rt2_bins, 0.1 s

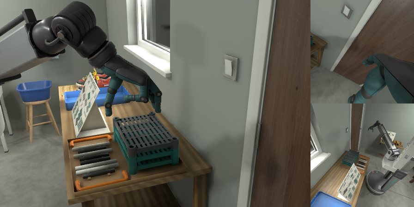R 622 -439 488, 0 0 -100, 100 0 0, 93, tips 15 -10 122, 24 103 119, 6 105 123, -9 32 80, -20 33 75. Base. Camera 550 -1060 738, 19 92 -36, 98 -20 -2

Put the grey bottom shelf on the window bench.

0 129 133 124 129 130 122 8 128 131 128 128 125 129 128 125 128 128 128 128 128 128 128 128 128 128
